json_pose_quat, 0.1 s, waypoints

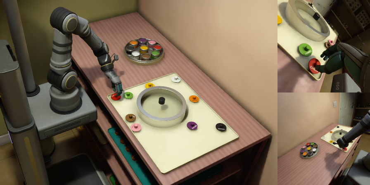R 307 -33 47, 0 -10 -99, 7 -99 10, 28, tips 13 19 104, 18 60 105, 3 60 106. Base. Camera -244 -1098 1141, 40 62 -67, 86 -50 5
{"arm": {"position": [0.307, -0.033, 0.047], "rotation": [0.050, 0.998, 0.035, 0.000], "gripper": 0.028, "thumb": [0.013, 0.019, 0.104], "index": [0.018, 0.060, 0.105], "middle": [0.003, 0.060, 0.106]}, "base": [0.000, 0.000, 0.000]}

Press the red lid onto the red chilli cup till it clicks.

{"arm": {"position": [0.307, -0.033, 0.031], "gripper": 0.019, "thumb": [0.013, 0.024, 0.104], "index": [0.018, 0.055, 0.105], "middle": [0.003, 0.054, 0.106]}, "base": [0.001, 0.001, 0.000]}
